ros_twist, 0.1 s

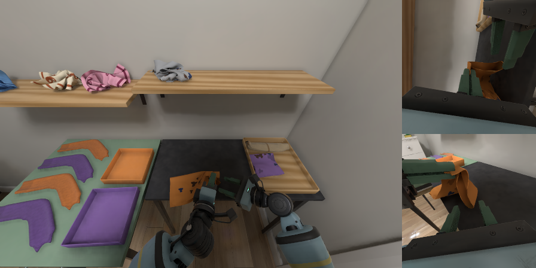R 460 -100 51, 51 78 -38, 86 -50 11, 45. L 458 -47 118, 95 -27 -17, -16 6 -98, 3. Base. Head 0 42. Camera 180 0 596, 74 0 -67, 0 -100 0

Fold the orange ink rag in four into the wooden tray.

right_twist: {linear: {x: 0.004, y: 0.022, z: -0.009}, angular: {x: 0.00, y: 0.00, z: 0.00}}
right_gripper: {position: 0.045}
left_twist: {linear: {x: 0.000, y: 0.000, z: 0.000}, angular: {x: 0.00, y: 0.00, z: 0.00}}
left_gripper: {position: 0.004}
cmd_vel: {linear: {x: 0.000, y: 0.000}, angular: {z: 0.00}}
head: {pan: 0.00, tilt: 0.00}
